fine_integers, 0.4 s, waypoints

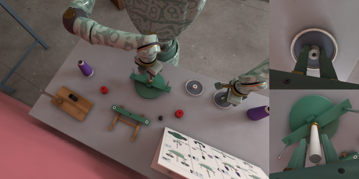R 406 79 133, -2 2 -100, 33 94 2, 30. L 338 454 18, 0 -1 -100, -100 1 0, 20. Base. Camera 701 192 748, -31 -22 -93, -41 91 -8
40581,7926,13294,-5216,-30731,-328,3046,33756,45386,1765,22113,-22284,133,2049,0,0,0

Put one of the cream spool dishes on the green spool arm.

40683,7871,13249,8395,-30185,-481,3046,33744,45394,1748,22115,-22283,133,1099,0,5,3
